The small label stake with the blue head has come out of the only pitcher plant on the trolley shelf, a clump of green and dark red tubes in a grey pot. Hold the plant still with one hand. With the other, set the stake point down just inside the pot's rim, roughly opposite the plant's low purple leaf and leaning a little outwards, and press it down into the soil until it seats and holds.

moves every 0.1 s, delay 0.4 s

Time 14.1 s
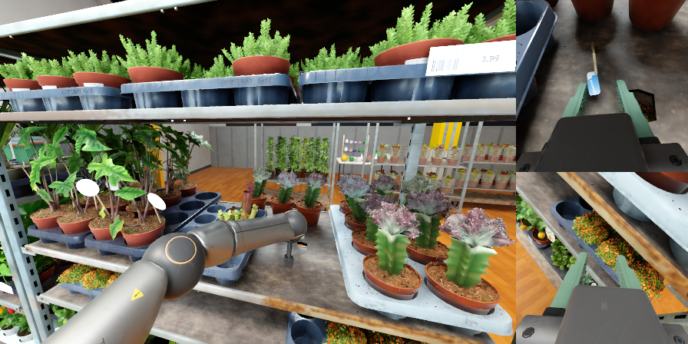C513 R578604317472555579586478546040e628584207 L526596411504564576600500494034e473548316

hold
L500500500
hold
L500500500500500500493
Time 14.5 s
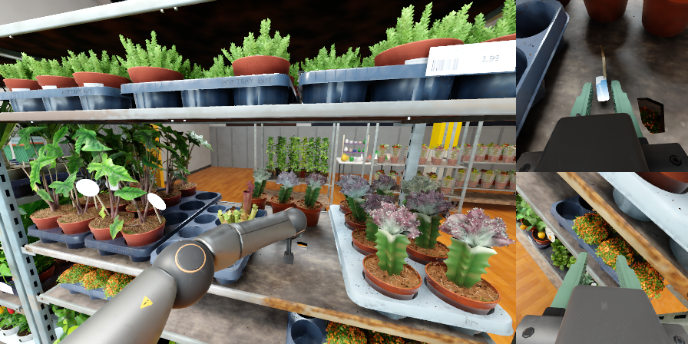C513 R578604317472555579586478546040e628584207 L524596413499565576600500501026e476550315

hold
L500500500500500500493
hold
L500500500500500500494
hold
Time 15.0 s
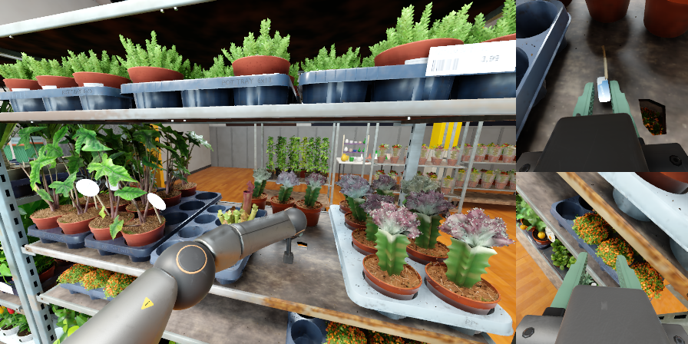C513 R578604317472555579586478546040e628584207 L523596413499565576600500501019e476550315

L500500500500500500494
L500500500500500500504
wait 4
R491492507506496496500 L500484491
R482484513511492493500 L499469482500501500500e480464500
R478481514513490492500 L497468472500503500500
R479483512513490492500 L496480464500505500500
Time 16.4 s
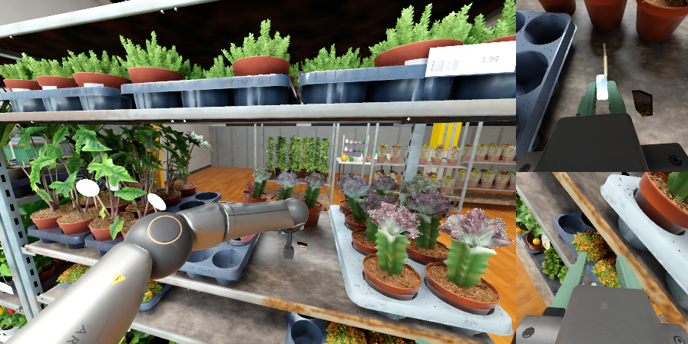C513 R570597322467544583576460551040e626591214 L523584403502564577600500497015e465534315

R475482507514490491500 L494494447499510501500e469480488
R474483506514490491500 L493494449499511501500e469483488
R473483505514490491500 L492492451499512500500e468486487
R473484504513491492500 L490491453499514500500e465489486
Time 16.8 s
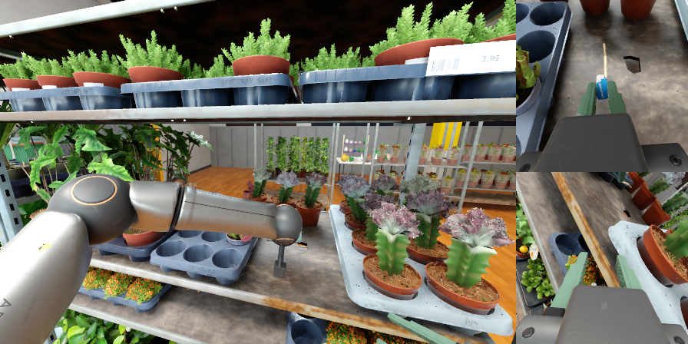C513 R560590326461533586564442551040e624595220 L521581383511564576599500485015e452524312

R473484503513491492500 L488490455499515500500e462492485
R472485502514490491500 L487489456499516500500e460496484
R472486500514490491500 L486488458499517500500e457501482
R471486499514490491500 L485487460499519501500e454505480
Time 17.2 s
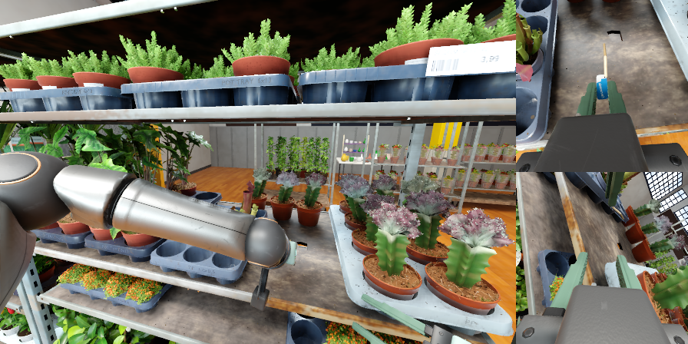C513 R549582329452521585547424545040e621598228 L517578361524564573595500468015e438516307

R471486499513490491500 L484486460499519501500e454510478
R472487498513490491500 L485486462499518500500e457514478
R471487497514490491500 L490490474500513500500e470512485
R472487497514491491500 L496496490500506500500e488505494
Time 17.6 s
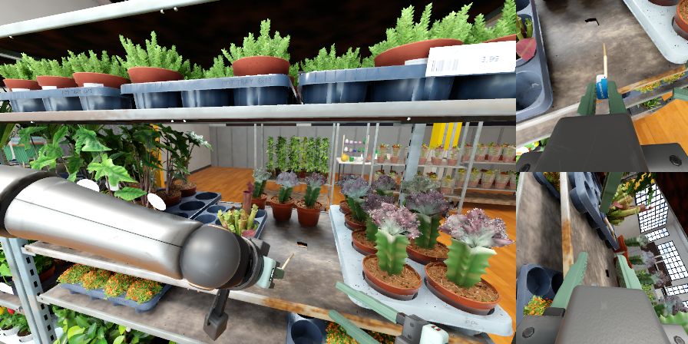C513 R537576329442511581530411534040e619600235 L511573343541565564584500446015e421514300

R482492499509494494500
R493497500503497498500 L501500501
hold
hold
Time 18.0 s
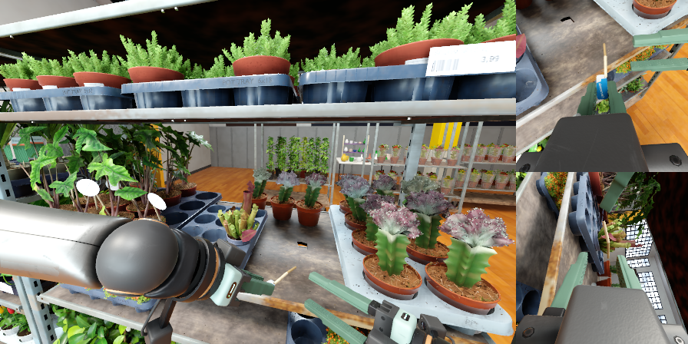C513 R524570329432504573513402518040e617598244 L506568329554565554571500429015e404519291

R491499508501501500493
R481499515501503499500
R479500518501502499493
R483500515500501500493
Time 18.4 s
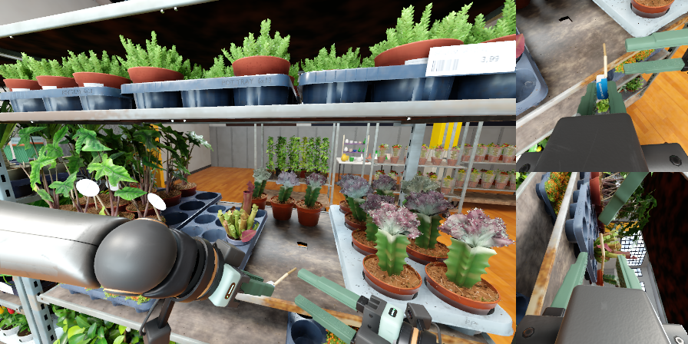C513 R521569328429503570509401513040e616596248 L506568329554565553571499429015e403519291

R492500509
hold
R500500500
R500500499500500500493
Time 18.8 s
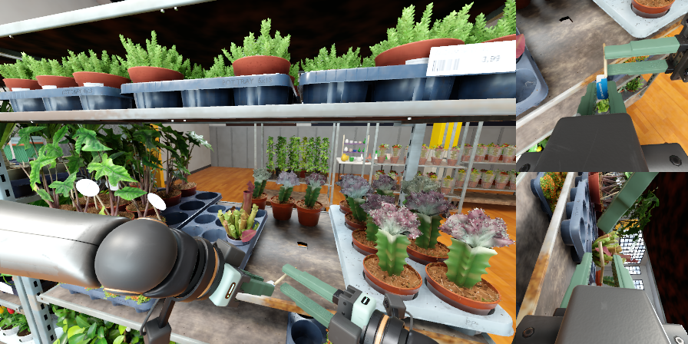C514 R513568335431502572509401511026e607601257 L506568329554565553571499429015e403519291

hold
R500500500500500500493
hold
R500500500500500500496
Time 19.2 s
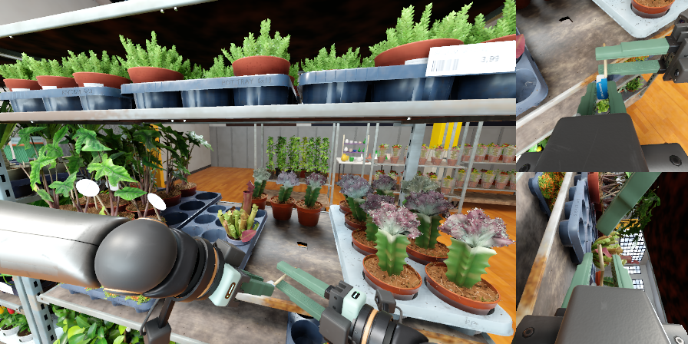C513 R513568336431502572509401512021e606601257 L506568330554565553571499429015e403519291

hold
R500500500500500500497
hold
hold
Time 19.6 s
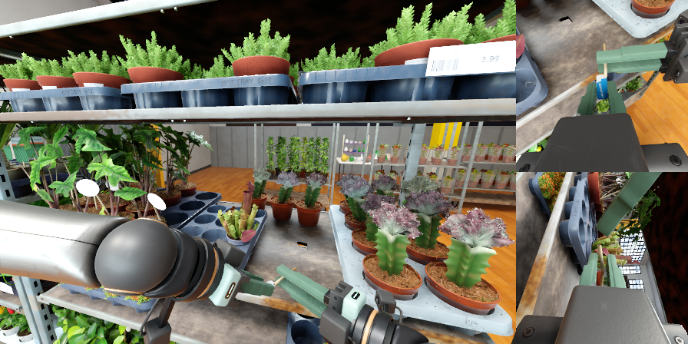C513 R513568336431502572509401512008e606601257 L506568330554565553571499429015e403519291

hold
R500498500500500501497
R500498500500500501504 L500502499500500500519
R500497500500500502504
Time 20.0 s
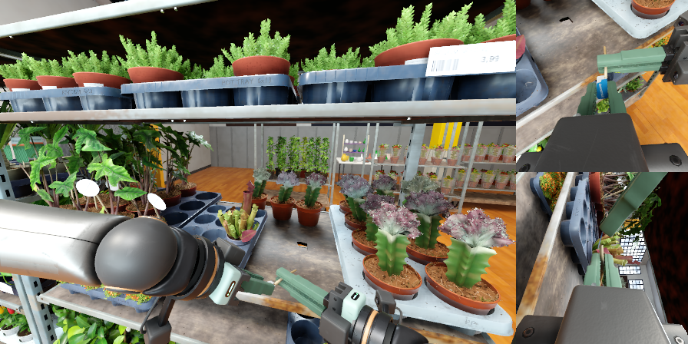C513 R513569336431503572508401511004e607601257 L506568330554565553571499429015e403519291

R500500500499500501504 L500502500
hold
L499499499
L493492494
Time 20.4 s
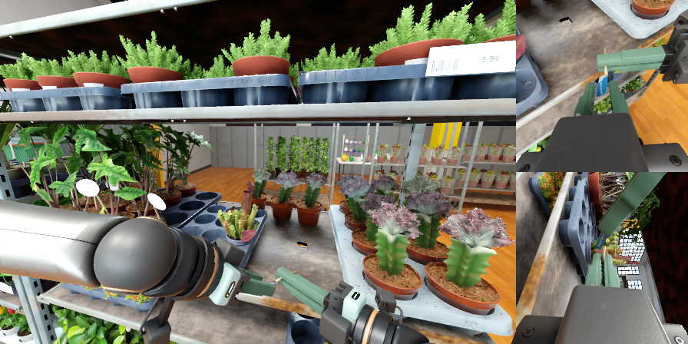C513 R513568336431502572509401511002e607601257 L506568329554565553571499429029e403519291

L487485488
L484481485e483508488
R500500500497500502500 L486482486500499501503e487508492
R500501501485501515500 L496483494499494501500e503494497
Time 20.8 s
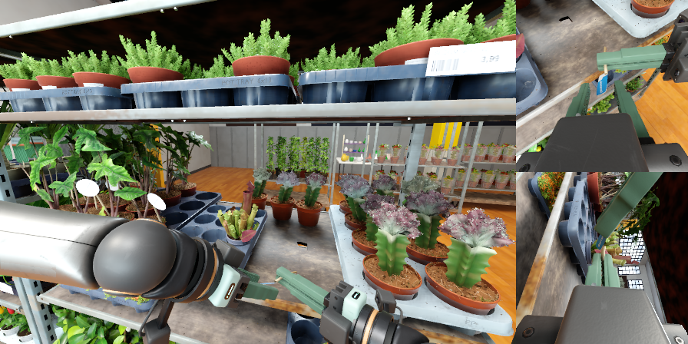C514 R513568336431502572509401511002e606601257 L505567328554565553571499429034e402519290

R500501501472501530500 L506485501497488500500e519480501
R501501500465502537500 L510485505497486500500e526476505
R501500500463502537500 L510486505497486500500e528480508
R499500500463501537500 L510486505497486500500e529480505
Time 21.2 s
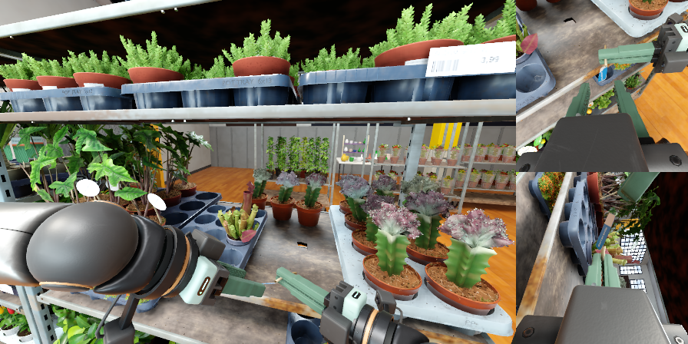C513 R513568336431503572512402515002e607601257 L500560323553565554572499430034e397522287

R500501500466501535500 L510486505497486500500
R501500500479501522500 L510485505497486500500
R500500500493501508500 L509487504498487500500
L506492503499491500500
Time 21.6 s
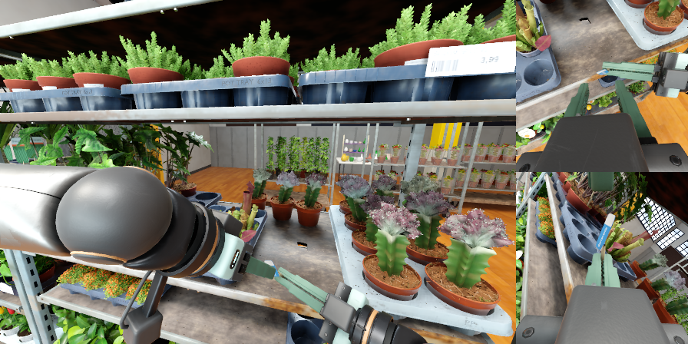C513 R513568336431503572557441557002e596612256 L504554325541568560584496446037e406513288

hold
L499500500500500500500
hold
L500500500
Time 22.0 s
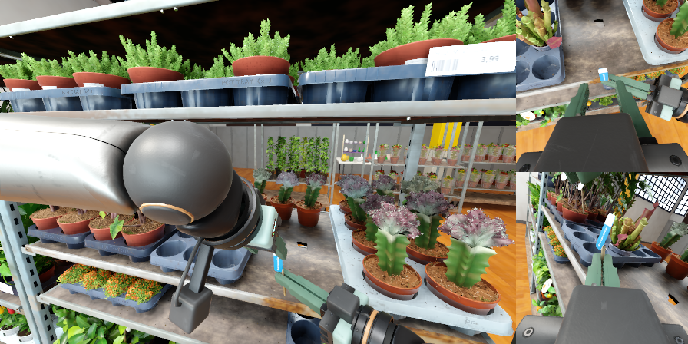C513 R513569336431502573570475567002e588618255 L508548327528571564594495465037e420504288

hold
R500499500
R499499500
hold
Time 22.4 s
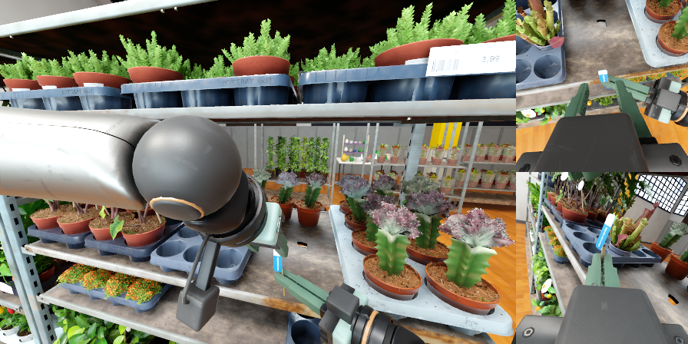C513 R513568336431502572570475567002e588618255 L508547327528571565594495465037e420504287

hold
hold
L504509509500500499493
L508517517499500499500
L509520519499500499495
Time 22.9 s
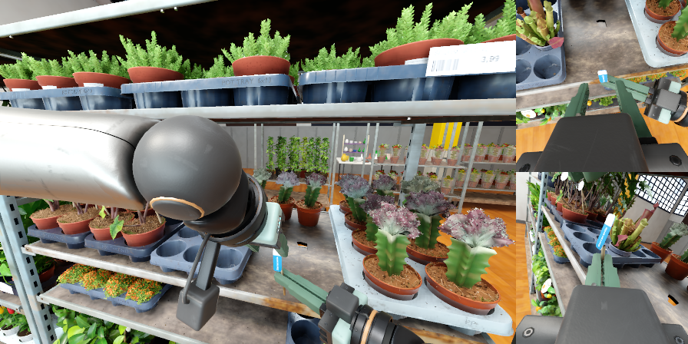C513 R513568336431502572570474567002e588618255 L508547327528571565594495465037e420504287

L508517518
L506514514
L505511511
L503507506
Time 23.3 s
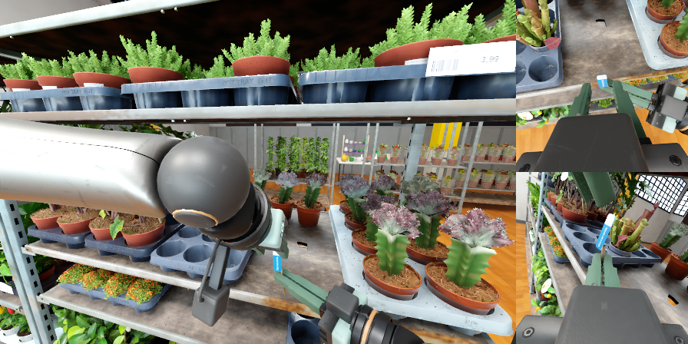C513 R513568336431502573570474567002e588617255 L510552331528571564594494465027e421505290

hold
hold
L500500500500500500493
L500500500e500498497
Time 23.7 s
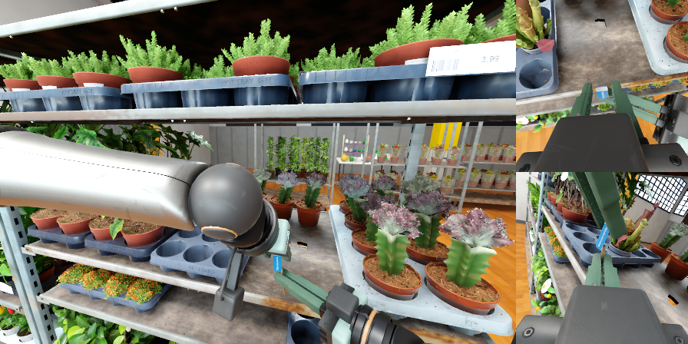C514 R513568336431502572570475567002e588617255 L513558337529571564594493466026e425508295

Le500498497
L500500499500500500493
L500500500
L500500500500500500494
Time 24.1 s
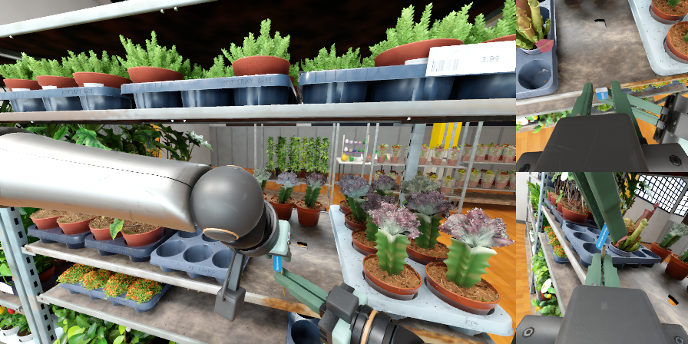C513 R513568336431502572570474567002e588617255 L513558337529571564594493466020e425508295

hold
L500500500500500500494
hold
hold
R500500500500500500523
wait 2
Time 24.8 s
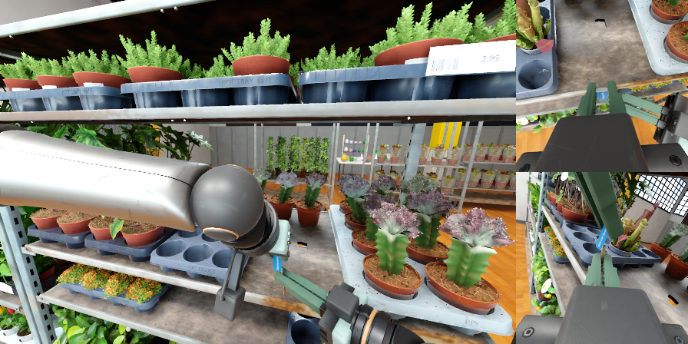C513 R513568336431502572570474567002e588617255 L513558337529571564594494465015e425507294

hold
hold
hold
R502500498500500500517
R505500494
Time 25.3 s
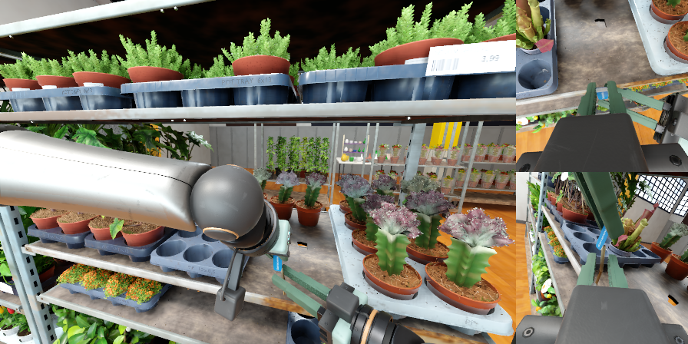C513 R513568336431502572570474567024e588617255 L513558337529571564594493465015e425507294

R508500492
R508499492
R506497495499501500500 L489497505501503499500
R503496498498504501500 L470493513504507499500
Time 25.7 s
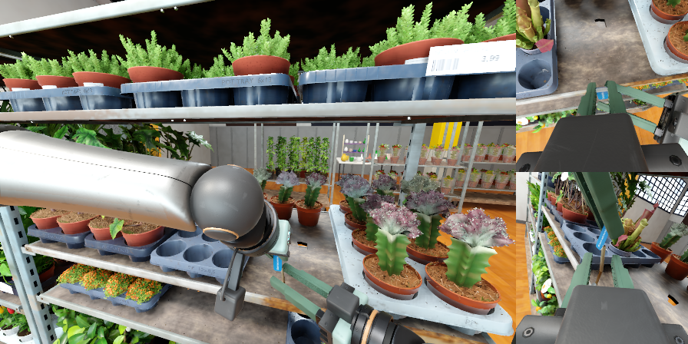C513 R513568335431502572570474567031e588617255 L513558337529571564594493465015e425507294

R497493503497506501500 L456491520506510498500e443529491
R493491508495508502500 L453490522507510498500e442535487
R492488512494510502500 L456492524507510498500e449539486
R491487514494512502500 L460495528507510499500
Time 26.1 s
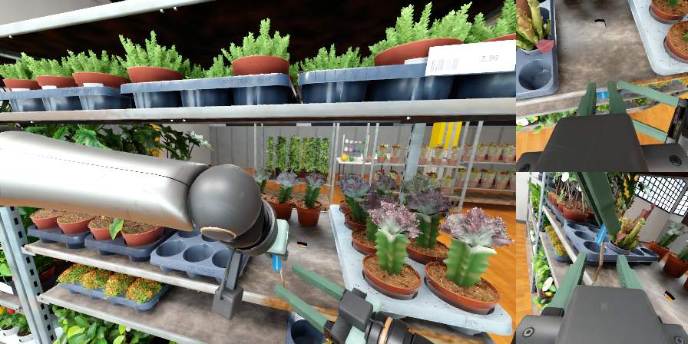C513 R516568332432502573570475567042e590617252 L511558338530571564593493464015e422508294

R489486516493513503500 L463497534507509499500
R488486516493513503500 L466500539507508498500
R489486515493513503500 L470503542506508498500
R489486515494513503500 L473504544506508499500
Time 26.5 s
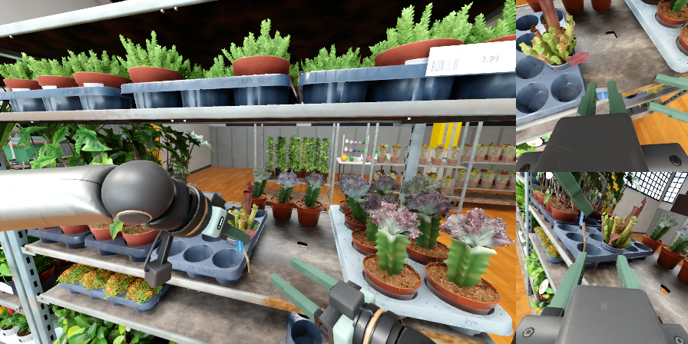C513 R514564335440506580578481560042e582618259 L492554347542563565586495450015e398523290

R488486515494513502500 L479503536505506500500
R489487516494513502500e477474522 L489501518503503500500
R490489517494513503500e486470522
R492491519495513502500e490469520
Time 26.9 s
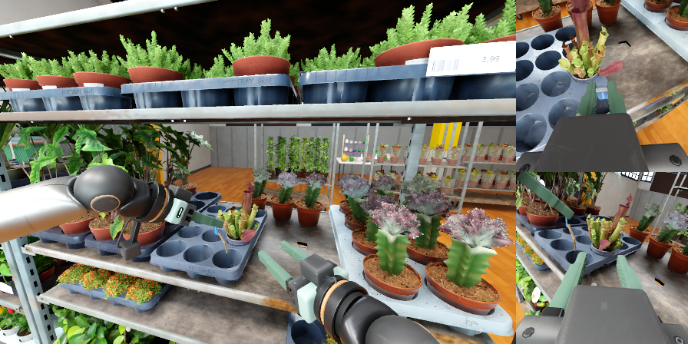C513 R510558342456512589589490545042e566613270 L477555364552556565579498439015e388538287

R492493522496513501500e491470517
R492496524497514501500e491471515
R493498526498514501500e492471513 Le500497499
R494500527499514500500e494469512
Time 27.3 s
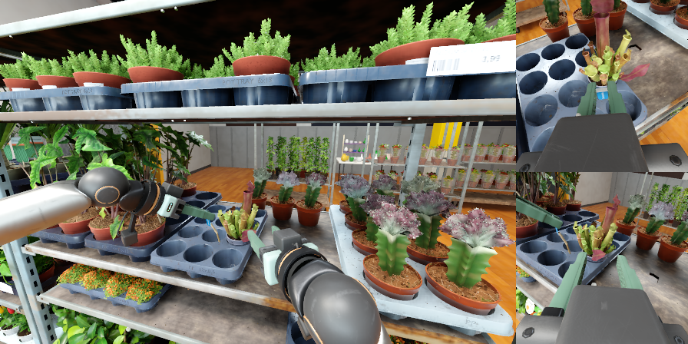C513 R504552350476520595597498525042e555598282 L471555373555553564576500435015e387541287

R494501528500514500500e493465511
R495502530500514500500e489463509
R497501523499511500500e487471505
R498501510e492486502
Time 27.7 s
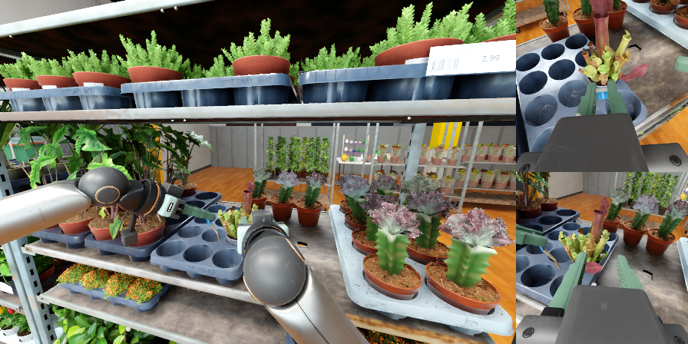C513 R502550360493523597600500507042e552588286 L471555373555553564576500435015e387540287

R499501502
hold
hold
hold
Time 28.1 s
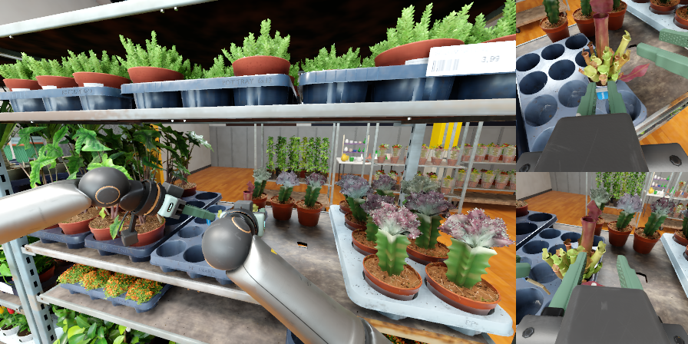C514 R500551372514524596599500485042e547573290 L471556373555553564576500435015e387540287

R501503510e502496501
R503506520e505488503
R505507524e507486503
R504507522e505488502
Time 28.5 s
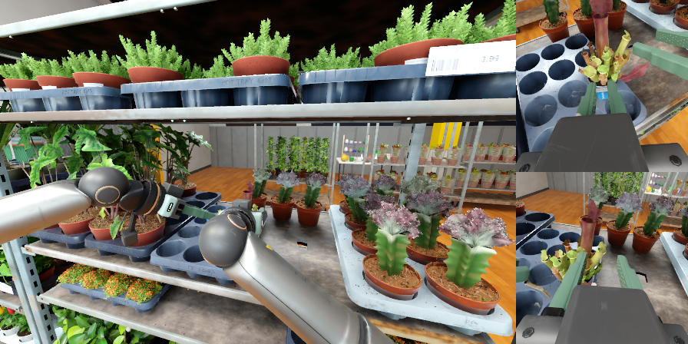C513 R499551372514525596599500486042e547573290 L471555373555553564576500435015e387540287

R503506519e500492501
R503504517e498495500
R501502510
hold
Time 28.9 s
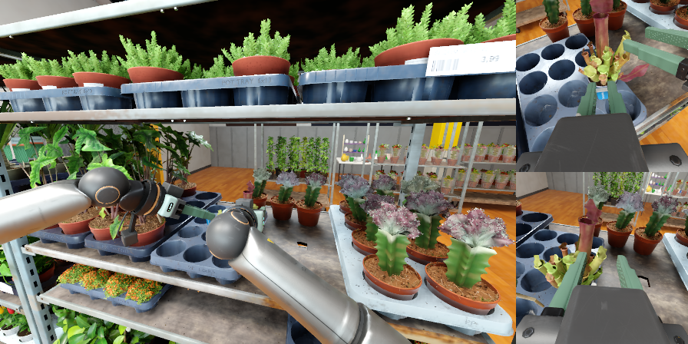C514 R501553379514525596599500486042e549569291 L471556373555553564576500435015e387540287

hold
R500500499501500500497
R500500500
R500500500500500500497
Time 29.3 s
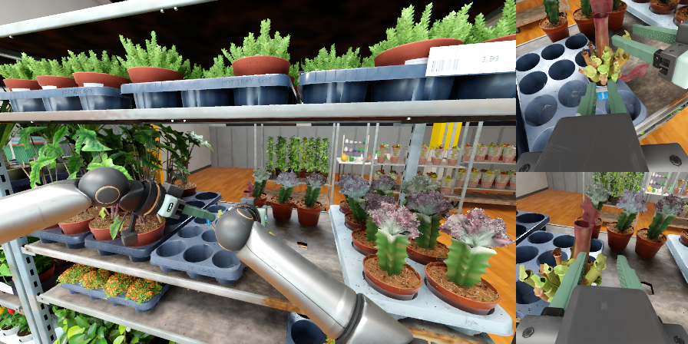C513 R502555386514525596599500486042e548567291 L471556373555553564576500435015e387540287

hold
R500500500500500500497
hold
R500500500500500500497
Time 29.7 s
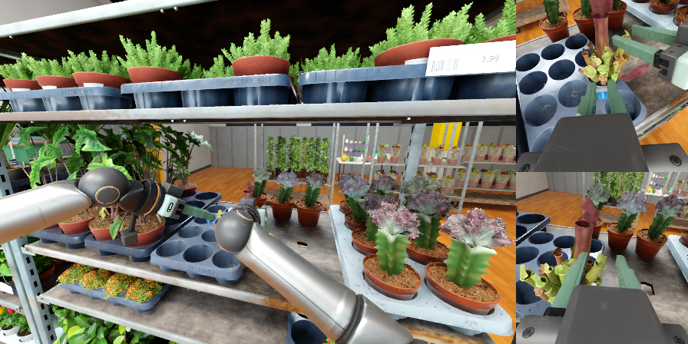C513 R502555386514524596599500486036e548567291 L471555373555553564576500435015e387540287

hold
R500500500500500500497
hold
R500500500500500500497
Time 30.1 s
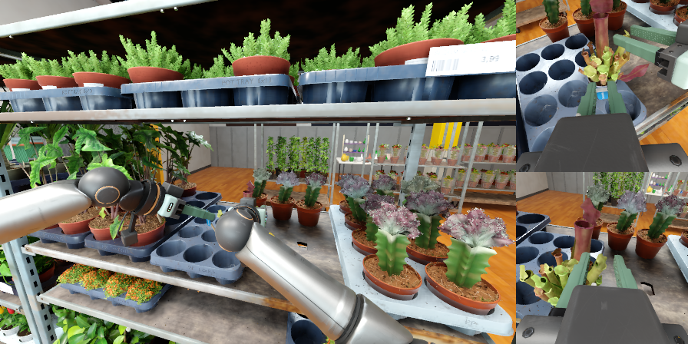C513 R502555386514524596599500486033e548567291 L471555373555553564576500435015e387540287

hold
R500500500500500500497
hold
R500500500500500500497
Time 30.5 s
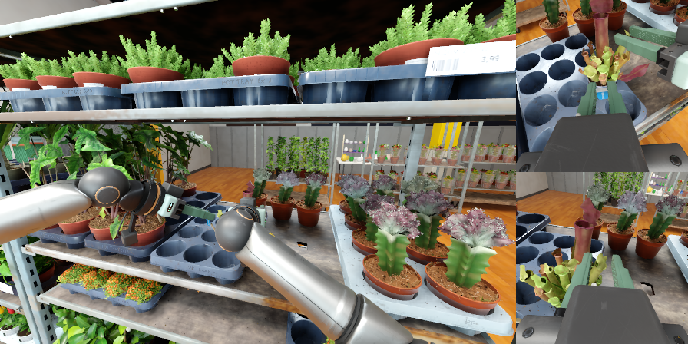C513 R502555386514524596599500486027e548567291 L471555373555553564576500435015e387540287

hold
hold
hold
R500501503499494500500
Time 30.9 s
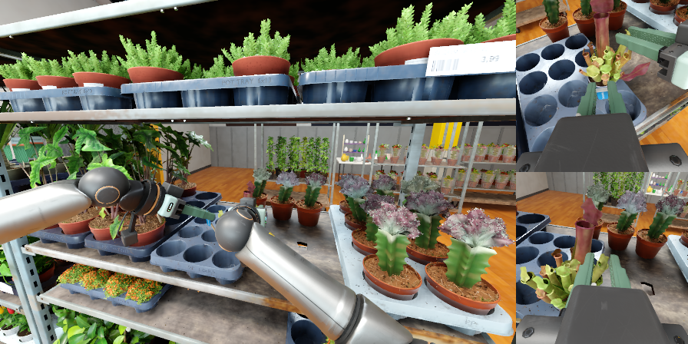C513 R502555386514524596599500486021e548567291 L471555373555553564576500435015e387540287

R501501507499488500500
R502501508499486500500
R501501508500485499500
R500501508500485499500
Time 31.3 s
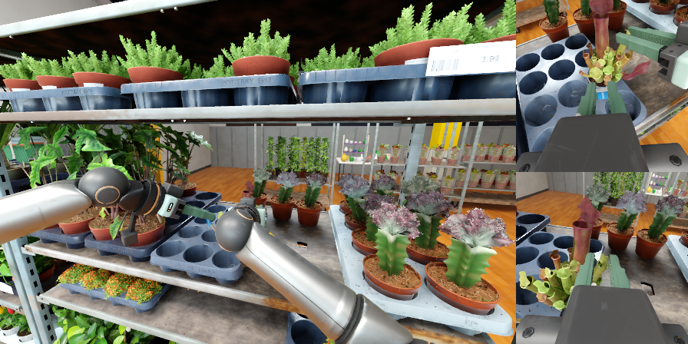C513 R502555386513524596599500487019e548567291 L471555373555553564576500435015e387540287

R500501508499486499500
R499501507499486499500
R499501507500486499500
R500501508500485499500
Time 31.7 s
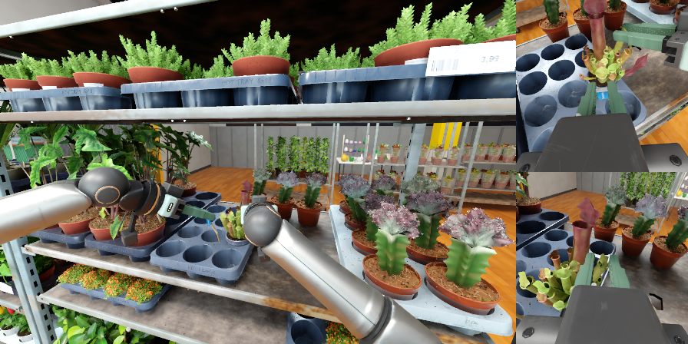C513 R502555389492525597600500508020e557570292 L471555373555553564576500435015e387540287

R500501508499485499500
R499502508499486499500
R498502508500486500500
R498502507500486499500
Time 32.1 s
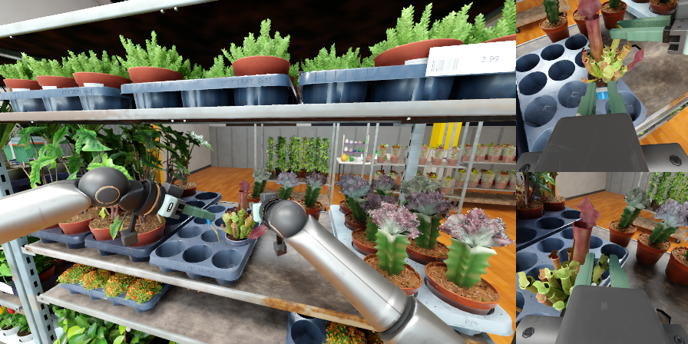C513 R502555392472526593596499529020e563570291 L471555373555553564576500435015e387540287

R498502507499487499500
R498501505499491499500
hold
hold
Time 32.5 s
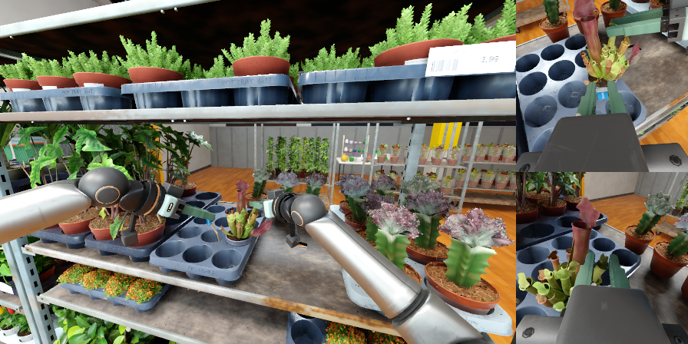C513 R501555396453526584587499549019e566568291 L471555373555553564576500435015e387540287

hold
R500501500500500500500 L507503508501499498500
L513505517502497497500
L515507521502495497500
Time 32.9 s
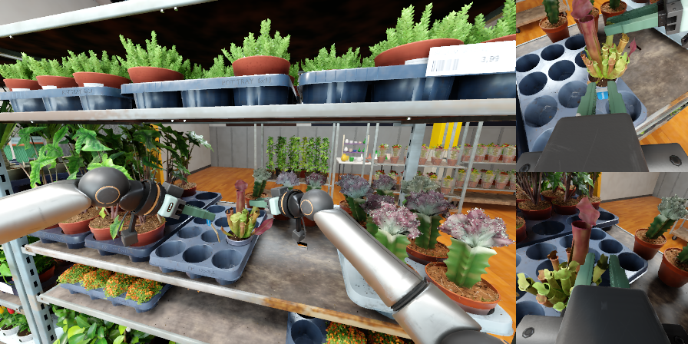C513 R501555397445527579582498558019e565565292 L471555373555553564576500435015e387540287

L514507518502496497500
L510508513502498498500
L506507509502499498500
L503507505
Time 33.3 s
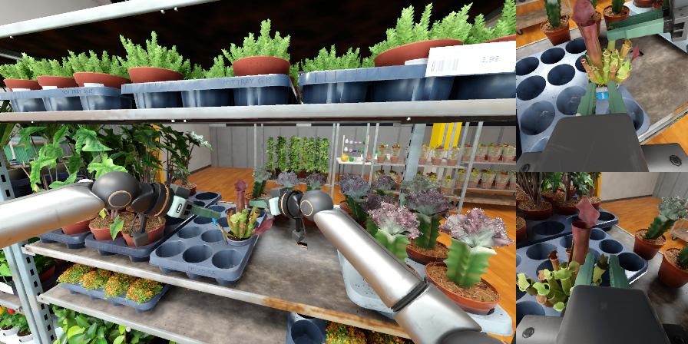C513 R501555397445527579581498558019e565565292 L474557378555550567577500437015e389539289

L502507503
L501507501
L501506501e501498500
Re501497501
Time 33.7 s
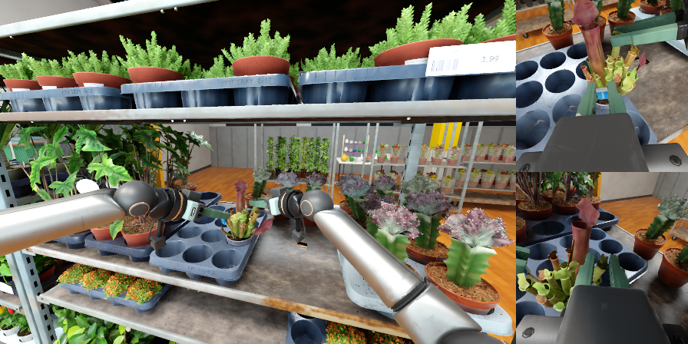C513 R501555397445527579582498558019e565565292 L478560383554547570580499439015e393538293

hold
hold
L499502500501500500500
L498501499502500500500
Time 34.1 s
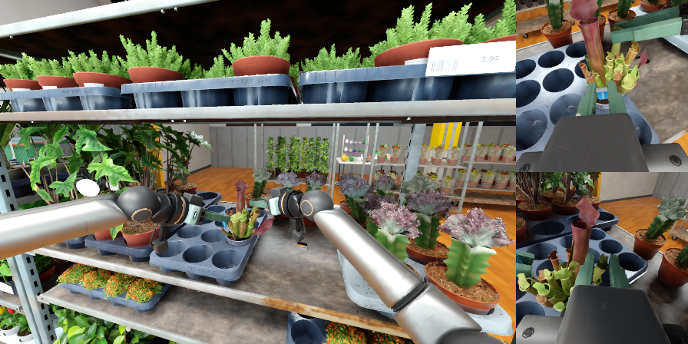C513 R501554397445527579582498558019e566565292 L479562383554546570579499439015e393538294

L497501498
L497501498501500499500
L498501498
L498501498
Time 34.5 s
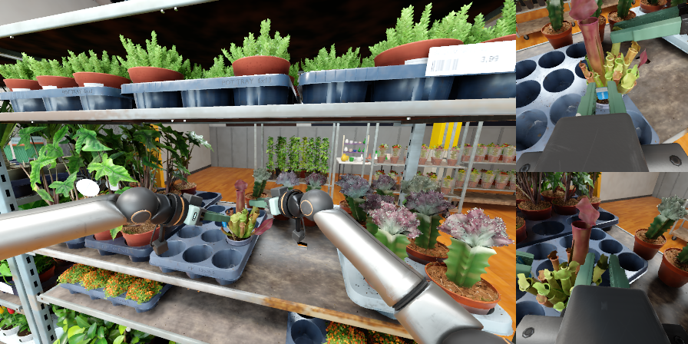C513 R501554397445527579582498558019e566565292 L479562383554545571579499439015e393538294

L499500499499500501500
hold
L501499500498500502500
L501500499498499502500
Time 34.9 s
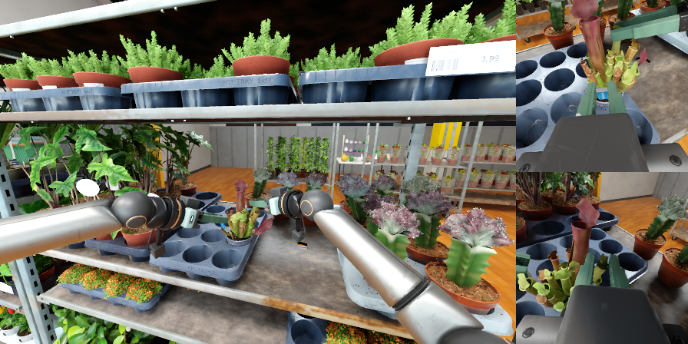C513 R501554397445527579582498558019e566565292 L477562382555544571579499439015e391540292

L500500501498500502500
L499500502498500502500
L500500502498500502500
L501500502498500502500
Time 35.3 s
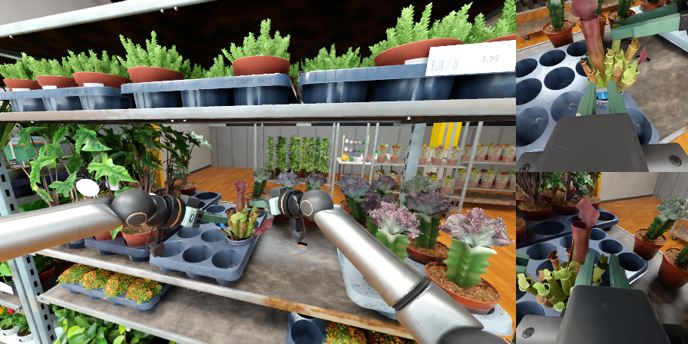C513 R501554397445527579582498558019e566565292 L478562382554546570580500439015e391539292

L501501503497500502500
L502501503497499502500
L502501502499499502500
L501500501500500501500
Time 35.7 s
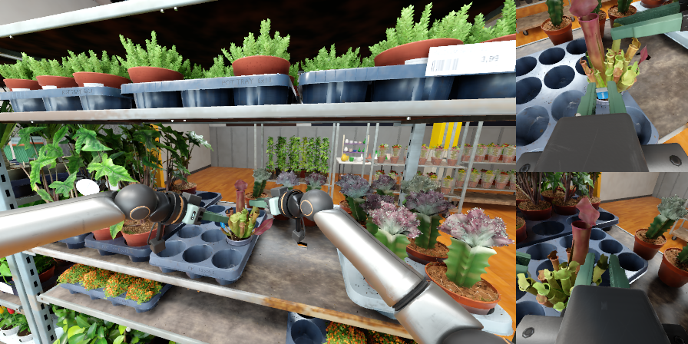C513 R501554397445527579582498558019e566565292 L478562382553549569580500439015e393538293

hold
hold
L501501502498500502500
L503502504496500503500
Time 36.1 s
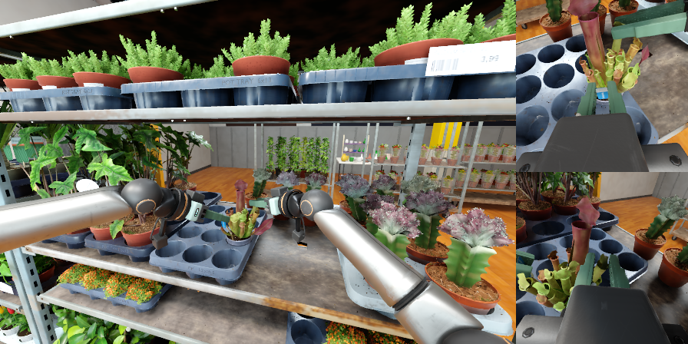C513 R501554397445527579582498558019e566565292 L478562383551553568580500440015e395536295

L503503505496500504500
L503503504496500504500
L502502503497499503500
L502502503497499502500
